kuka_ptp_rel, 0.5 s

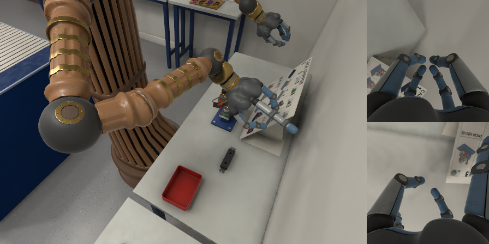R joints 58 78 -109 130 17 -71 37, 711 -181 290, 78 7 -62, 37 75 55, 30, tips 0 -24 179, 143 0 161, 0 25 179, -146 0 158. L joints 84 75 -115 127 9 -67 -27, 674 459 238, 75 27 -60, -10 95 29, 19, tips 0 19 179, 20 0 179, 0 -19 179, -19 0 179. Torso joints 505. Base. Camera 654 -721 845, -27 57 -78, 90 43 0

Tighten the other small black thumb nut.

R: PTP_REL {A1 0.08, A2 0.38, A3 -0.20, A4 -0.31, A5 -0.25, A6 0.61, A7 0.44}
L: PTP_REL {A1 -0.02, A2 0.08, A3 0.09, A4 0.09, A5 0.11, A6 -0.08, A7 -0.02}
SET_torso({t1 -1.0})
